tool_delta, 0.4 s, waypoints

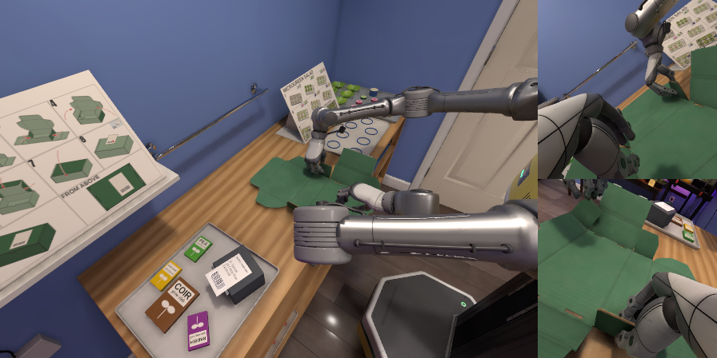R 186 724 793, 26 97 3, -61 19 -77, 0, tips 16 36 133, 27 48 133, 7 50 135, -11 47 130. L 239 645 530, -27 93 25, 68 37 -63, 22, tips 16 -34 133, 24 -71 135, 7 -73 135, -11 -75 131. Base. Camera 762, -4 69 72, 100 5 0

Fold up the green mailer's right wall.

R502500500500500500500t502526489i494490494m498489493r500500500 L500500500500500500510t499507501i500496501m500498500r500500500 B500500500
